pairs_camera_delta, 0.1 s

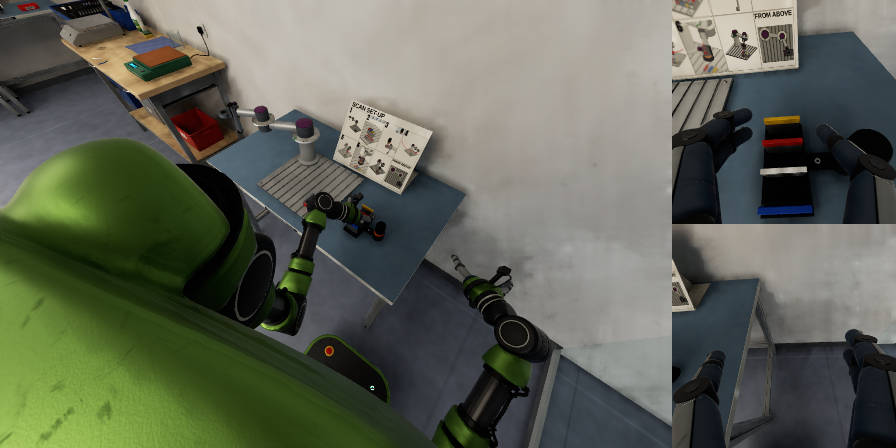R 422 142 657, 49 -23 84, 80 49 -33, 126, tips 0 -75 146, 12 74 147, -12 74 147. L 115 -65 913, 53 -22 82, 70 66 -28, 69, tips 0 44 146, 12 -43 147, -12 -43 147. Base. Camera 1628, 0 -56 -83

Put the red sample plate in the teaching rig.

R: position x=+0 y=+0 z=+1 rotation rx=-0.1 ry=+0.0 rz=+0.0 thumb thumb_x=+0 thumb_y=+0 thumb_z=+0 index index_x=+0 index_y=+0 index_z=+0 middle middle_x=+0 middle_y=+0 middle_z=+0 | L: position x=+0 y=+6 z=+10 grip=+1 thumb thumb_x=+0 thumb_y=+0 thumb_z=+0 index index_x=+0 index_y=+0 index_z=+0 middle middle_x=+0 middle_y=+0 middle_z=+0
